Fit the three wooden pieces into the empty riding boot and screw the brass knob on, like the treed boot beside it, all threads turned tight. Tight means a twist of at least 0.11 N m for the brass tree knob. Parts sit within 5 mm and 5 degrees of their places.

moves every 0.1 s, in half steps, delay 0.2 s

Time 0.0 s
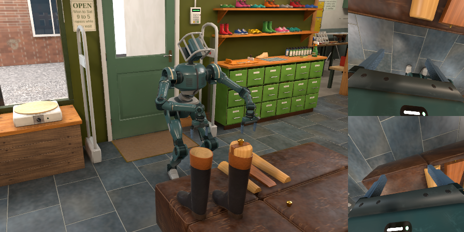C521 R548732755499600500592501540110e477674778 L653742803501600499409500460110e656681878

hold
B499502501
B495508503
B490516506
B486524509
B483529511
B481531511
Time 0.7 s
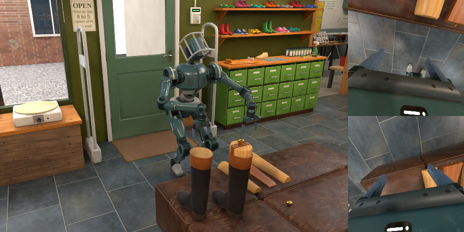C521 R553732759499600501591500541110e480674780 L657742809501600499409500458110e658681882

B481530511
B483527511
B487522509
B491516506
B495508503
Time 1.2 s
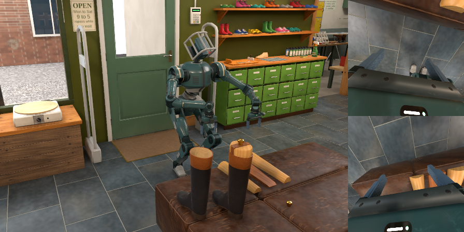C521 R569732776499600500589501545110e495674794 L670742830500600499411500455110e669681903

hold
hold
hold
hold
hold
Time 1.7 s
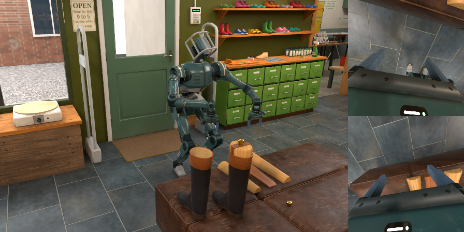C521 R571732779499600500589501545110e499674797 L673742834501600499411500454110e671681909

R500504500 L500502500
R500510500e500510500 L500510500e500510500
R500520500e500522500 L500522500e500522500
R500530500e500532500 L500532500e500534500
R500540500e500538500 L500540500e500540500
R500548500e500544500 L500548500e500544500
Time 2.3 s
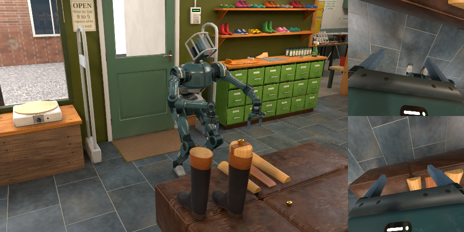C521 R571735779499600500589501545110e499676797 L673745834501600499411500454110e671683909

R500552500e500546502 L500552500e498546500
R500546500e500544502 L500546500e498542500
R500540500e500540500 L500540500e500540500
R500540500e500540500 L500540500e500540500
R500540500e500540500 L500538500e500540500
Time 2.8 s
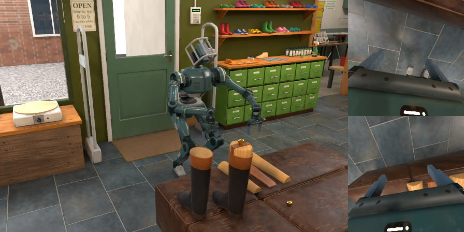C521 R571747779499600500589501545110e499688798 L673757834500600499411500454110e671695909

R500540500e500540500 L500540500e500540500
R500542500e500540500 L500542500e500540500
R500540500e500540500 L500540500e500540500
R500536500e500540500 L500536500e500540500
R500538500e500540500 L500538500e500540500
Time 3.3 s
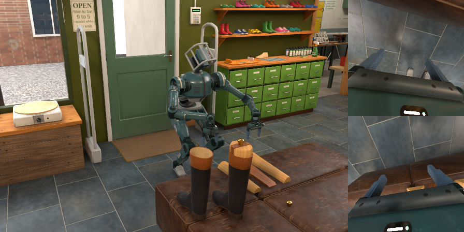C521 R571758779499600500589501545110e499699798 L673768834501600499411500454110e671706909

R500540500e500538500 L500540500e500538500
R500540500e500538500 L500540500e500538500
R500540500e500538500 L500540500e500538500
R500536500e500538500 L500536500e502538500
R500536500e500540500 L500536500e502540500
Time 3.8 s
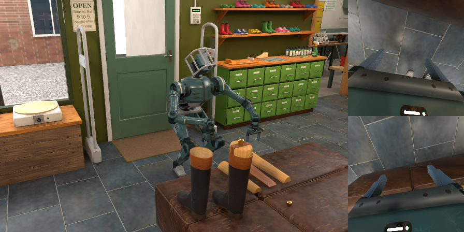C521 R571769779499600500589501545110e499710798 L673779834501600499411500454110e671717909

R500540500e500542500 L500540500e500542500
R500542500e500540500 L500542500e500542500
R500542500e500540500 L500542500e500542500
R500538500e500540500 L500538500e502540500
R500530500e500538498 L500530500e502538500
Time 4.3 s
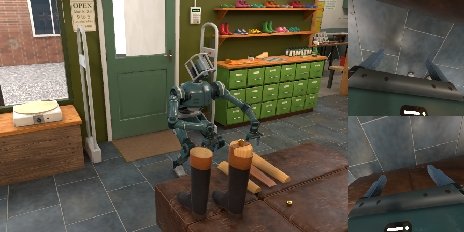C521 R571780779499600500589501545110e499721798 L673790834501600499411500454110e671728909

R500518500e500524498 L500518500e502526500
Re500510500
hold
hold
hold
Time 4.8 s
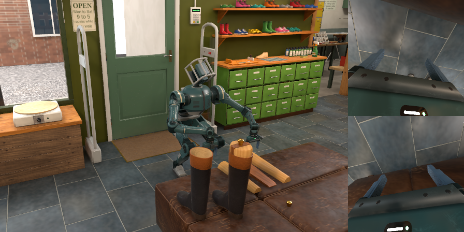C521 R571786779499600500589500545110e499728797 L673796834501600499411500454110e671736909

hold
hold
R504500502
R510500507502500496500
R517500513507502490500e498498498
R527498520511504485500e498494496
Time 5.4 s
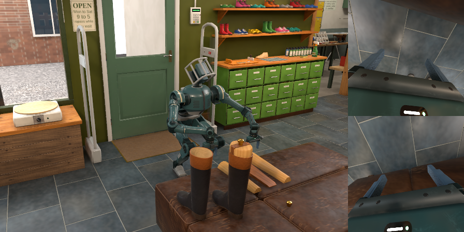C521 R572787779499600500589500545110e499728797 L673796834501600499411500454110e671735909

R539496526515504481500e498494498
R548492535519506477500e502494498
R556486541522508473500e502492496
R563478546526512467500e500490496
R569468548530516466500e500490496
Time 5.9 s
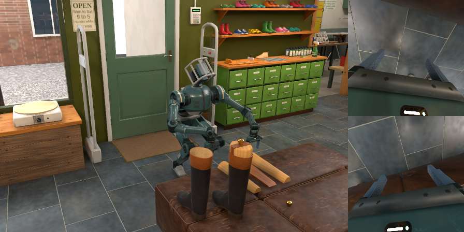C521 R580786785514598512589482541110e500727797 L673796834501600499411500454110e671736909

R575458546534520464500e500490496
R580448545540526460500e500488494
R580436537544530460500e498488496
R579424525546536463500e500486496
R575418512548542463500e500484494
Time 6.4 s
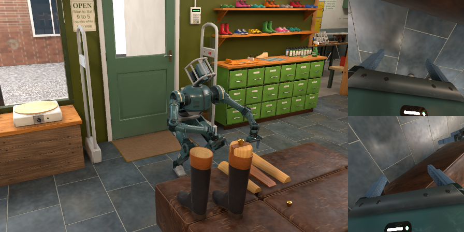C521 R600776798548581533582445515110e500724795 L673797834501600499411500454110e671736909

R570414494552546465500e498484494
R566416474554550469500e500488496
R559418455554554471500e504482494
R549428443554556475500e506476492
R538440426551560481500e506476492
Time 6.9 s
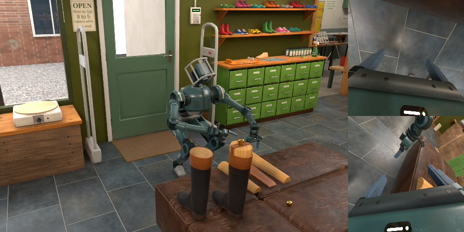C521 R620754799584543534554429455110e501720794 L673797834500600499411500454110e671736909

R527458415551562487500e506478494
R511474408551562491500
R497494404548562497500
R483510405546562503500e506474494
R471524412544562507500e504478496
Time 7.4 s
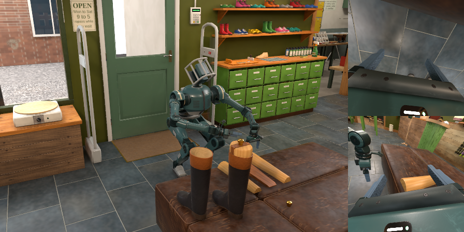C521 R629740778598520495504458409110e503713792 L673796834501600499411500454110e671735909

R458538422541560510500
R450544431537558512500
R441548443533556516500
R437550454531550518500
R436546466529546518500
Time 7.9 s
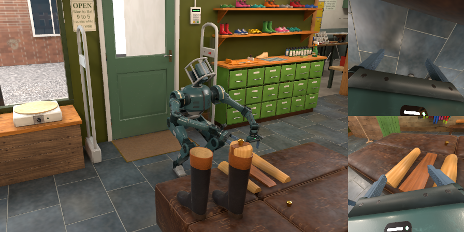C521 R620747755580536453451494413110e504707791 L673797834501600499411500454110e671735909

R435544476525542517500
R441536487521536517500e506482498
R446532491517530515500e506482498
R456524495513524513500
R464520500511520511500
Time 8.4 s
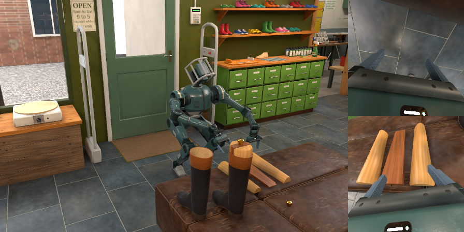C521 R603760747549561438420502440110e505702790 L673797834501600499411500454110e671736909

R474512501510514509500
R486508501506508504500
hold
hold
hold
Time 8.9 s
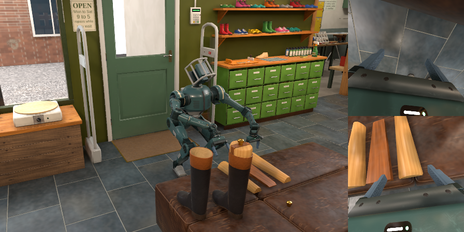C521 R594764746533571437411500454110e506700790 L673796834501600499411500454110e671736909

L500492500
L500478500
L500460500
L498446496
L495438486494500498500
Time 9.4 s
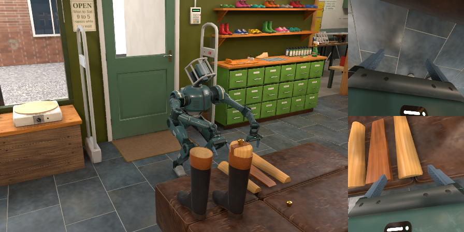C521 R594764746533571437411500454110e506700790 L673793834501600499411500454110e672735909

L492438469488500495500
L483450445482500491500
L474464424477500487500
L469474408471500484500
L468478398465500482500
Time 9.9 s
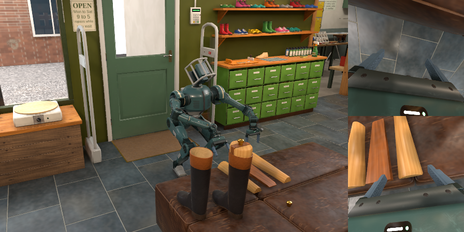C521 R594764746533571437411500454110e506700790 L670778824506599489411500454110e673732906

L466480396463500482500
L466478396463502482500
L466478394463502480500e471508450
L468478396465500482500
L469478408467500484500
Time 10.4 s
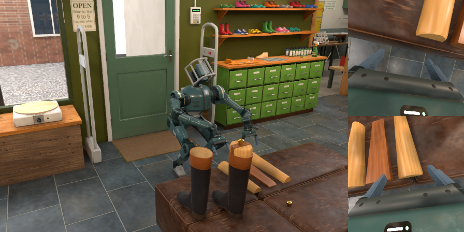C521 R594764746532571437411500454110e506700790 L661772797521588458411500454110e667735893

L474482422471500486500
L481488445479500489500
L490492465486500493500
L495496484
hold
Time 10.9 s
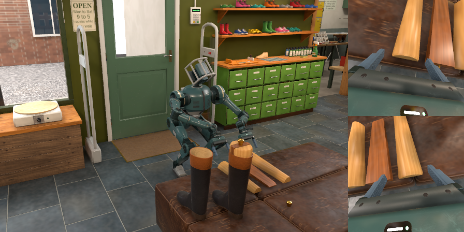C521 R594764746532571437411500454110e506700790 L654767776532572438411500454110e659737882

hold
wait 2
R500506494 L502504496
R503514488 L504508492
R505528480 L507516486500500498500
R510538473 L509522480
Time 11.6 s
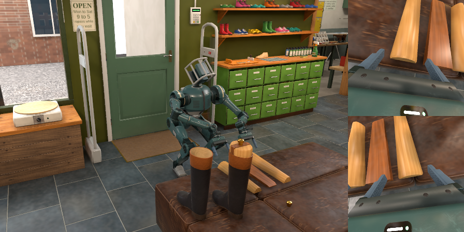C521 R594765746533571437411500454110e506700790 L654767775532571437411500454110e658738881

R514548463 L512530473
R518550459 L518538467
R518550459 L518542463
R518546461 L518540463
R516538467 L516534467
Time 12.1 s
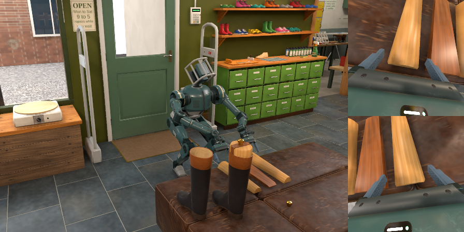C521 R597775737532571437411500454110e513707791 L657774769533571437411500454110e654738877

R513528475 L513526475
R507516484 L509516484
R504508492 L504510492
hold
L500500498
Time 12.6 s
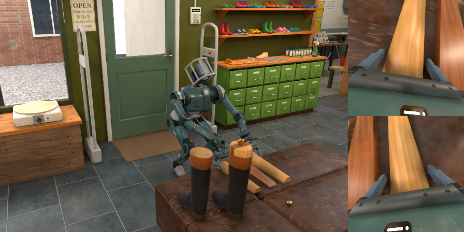C521 R601784729532571437411500454110e522713794 L661783761533571437411500454110e648738870

R500500500500500502500
hold
hold
hold
hold
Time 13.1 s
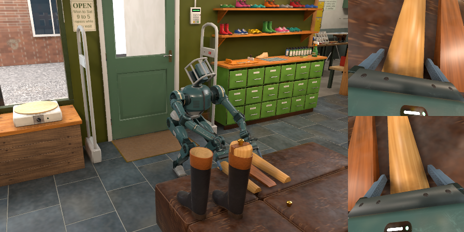C521 R601785729532571437411499454110e523714795 L661783760533571437411500454110e647737870

R500500500500500500497 L500500500500500500497
hold
R500500500500500500497 L500500500500500500497
hold
R500500500500500500497 L500500500500500500497
hold
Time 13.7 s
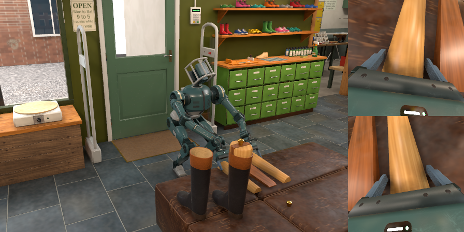C521 R601785729532571437411499454104e523714795 L661783760533571437411500454104e647737870

R500500500500500500497 L502500500500500500497
hold
R500500500500500500497
hold
R500502500500500500497
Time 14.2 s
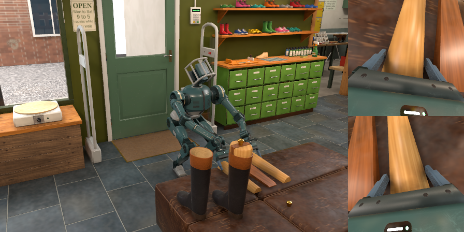C521 R601785729532571437411499454098e523714795 L661783760533571437411500454101e647737869

hold
R500504500500500500497 L500500500
hold
R498504502500500500497 L500500502
R496504508 L498500508
R491506516502500500497 L493500516
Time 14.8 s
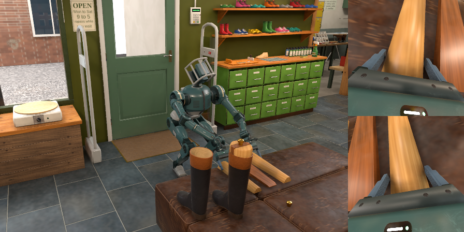C521 R601784729532570437411499454094e523714795 L661783760533571437411500454101e647737869

R484506529502500500497 L484500527e521508525
R480508541 L478500537
R473508553502500502497e458490492 L475502549
R471510556e456490493 L471502554
R471510554502500500497e464494494 L471502552
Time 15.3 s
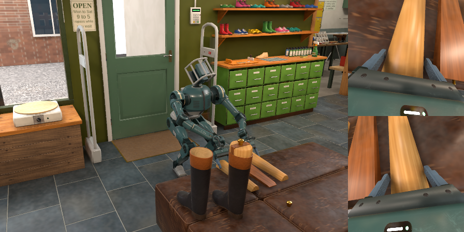C521 R598784735533570436411500454092e517713793 L658783767533570437411500454101e651740875

R475510547e470498496 L478502543
R482512535e478502499 L484502531
R487512525504498502519 L489502519502502500509
hold
L498502502
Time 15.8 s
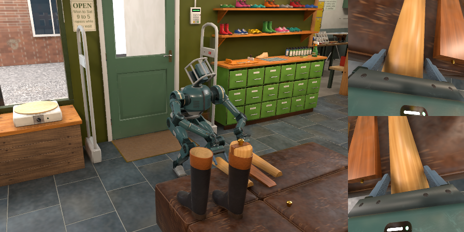C521 R592783746533569436411500454091e509711792 L652783779533570437411500454101e655744885

hold
R500496502 L500498502
R498490508 L498492508
R491482516 L493484516
R484472529500502498500 L484472529500500498500
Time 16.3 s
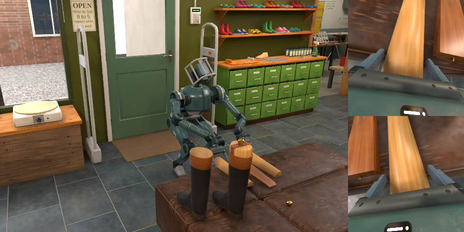C521 R591785748533571437411500454110e508711792 L651783780533571437411501455110e656744885

R478462543500504494497 L478462543500502494497
R471460556501506486500 L473460557501506486500
R468466566503510474497 L470466564501510476497
R470482562504514462497 L475478559504514462500
R477496551505518450500 L479492549505520450497
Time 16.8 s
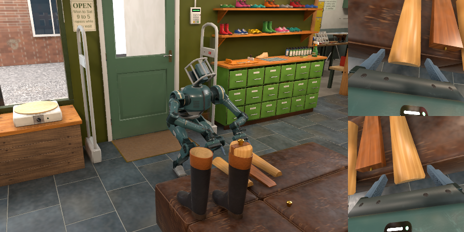C521 R586776760536568436410507457106e499708791 L646774791536568436410508458104e659744891

R488506533505522442497 L488504531505522442500e508494506
R495510516506524436500 L495510516506524438497
R500516504506526434497 L502510502506526434500
R502518496506526432500 L504512496506526434497
R502518494506526432497e494568536 L504512494506526434500
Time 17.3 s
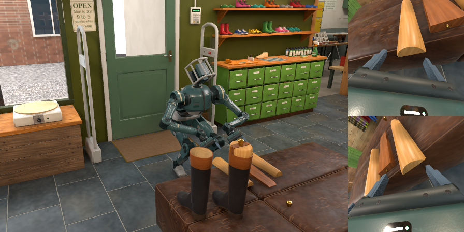C521 R582775769553548430419554476098e484721797 L642773800553548430419554476098e662743895

R500516494506526432500e504564536 L502514494506526434497
R500514496506526432497e512566539 L500514494506528434500
R498516496506526434500e520564539 L498512494506528436497
R498514496503524440497e526556536 L498512496505524442500
R498512496503520448500e526544530 L498510496505520450497
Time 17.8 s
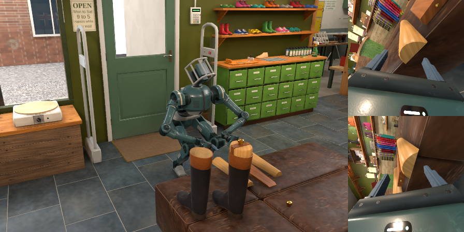C521 R582780768555518418464593496092e482739807 L642777799554517418464593496089e662742894

R498510498502514462497 L498508498502514464500
R498506498501508476500 L498504498501508478497
R500502500501504490497 L498502500501504490500
R500500500
R500500500500500500497
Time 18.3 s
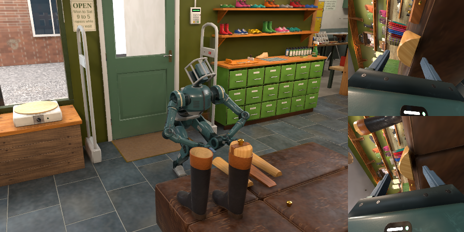C521 R582783767546501411500600500083e488750814 L642779798545502411499600502083e663741893

hold
R500500500502500500497
hold
R500500500500500500497
hold
